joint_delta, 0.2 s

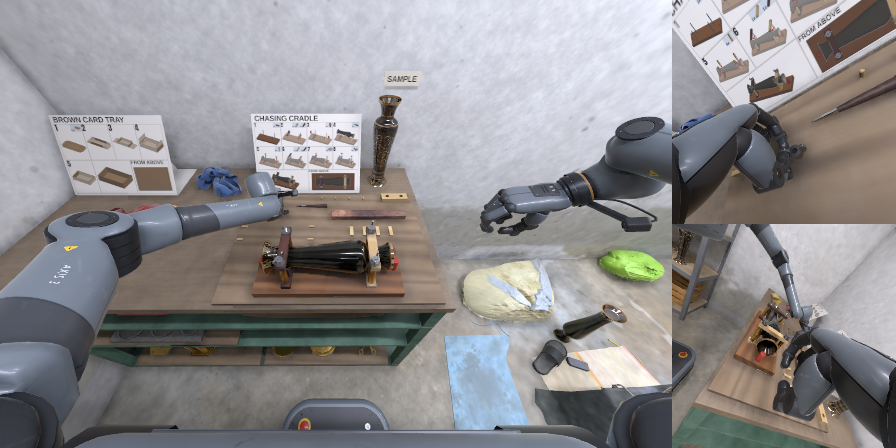R joints 65 108 -72 104 157 -67 -85, 463 -352 222, 5 24 -97, 17 96 24, 8, tips 17 29 107, 25 63 109, 6 44 75, -13 40 66. L joints 66 46 -87 71 47 -46 76, 737 212 20, -1 -2 -100, -98 -21 1, 0, tips 17 -37 107, 24 -52 108, 6 -44 71, -13 -40 62. Torso joints 627. Base. Head 0 47. Camera 130 0 602, 68 0 -73, 0 -100 0

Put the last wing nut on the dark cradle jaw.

R500501500501500500500499t500500500i500500500m500500500r500500500 L510520510530508481496500t501495498i500504497m500500498r500500498
